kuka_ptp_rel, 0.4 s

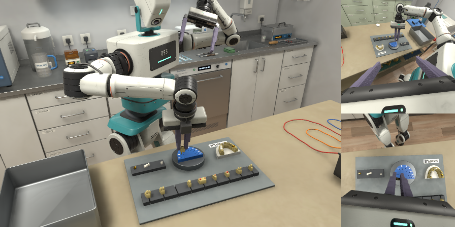R joints 110 60 -111 92 -60 90 -102, 424 -299 90, -23 26 -94, 75 66 0, 14. L joints 90 44 -29 132 -64 89 49, 280 57 347, 20 -71 -68, -79 -53 31, 128. Torso joints 355. Camera 812 -907 594, -51 72 -46, 83 56 -4

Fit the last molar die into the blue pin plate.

R: PTP_REL {A1 -0.60, A2 0.21, A3 -0.09, A4 0.19, A5 -0.38, A6 -0.59, A7 -0.20}
R: GRIP(8.3)
L: PTP_REL {A1 0.06, A2 -0.03, A3 -0.02, A4 0.02, A5 0.00, A6 0.00, A7 0.07}
